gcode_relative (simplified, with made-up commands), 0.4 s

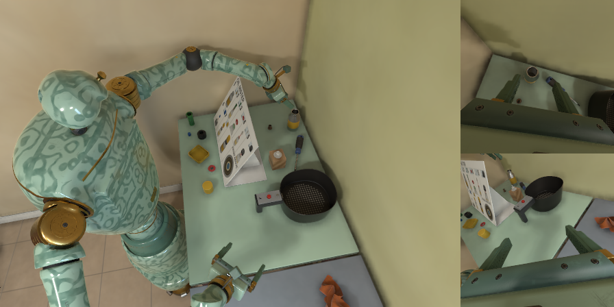R 519 -208 197, 38 76 -52, 89 -46 -2, 110. L 652 470 216, 56 19 -81, 33 -94 0, 65. Base. Camera 567 -420 1071, -13 56 -82, 99 11 -8

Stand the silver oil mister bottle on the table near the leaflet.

T2 G91 G1 X25.2 Y20.8 Z-49.1 A-0.7 B1.6 C-3.1 S65.4
